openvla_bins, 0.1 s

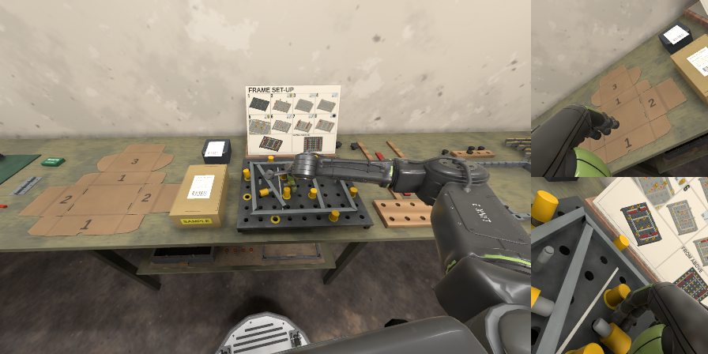R 104 29 698, 13 67 74, -13 -72 68, 35, tips 15 21 124, 24 72 125, 7 71 125, -10 41 60, -22 40 54. L -473 65 235, 0 71 71, 18 70 -70, 96, tips 15 12 123, 21 -106 124, 4 -106 125, -13 -107 122, -28 -104 102. Base. Head -10 45. Camera 1391, 0 -71 -71

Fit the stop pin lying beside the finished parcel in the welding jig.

128 128 127 128 124 132 93 128 128 128 128 128 128 128 128 128 128 128 128 128 128 129 128 128 128 128 128 128 255 128 128 128 128 128 128 128 128 128 128 128 128 128 128 128 128 128 128 128 128
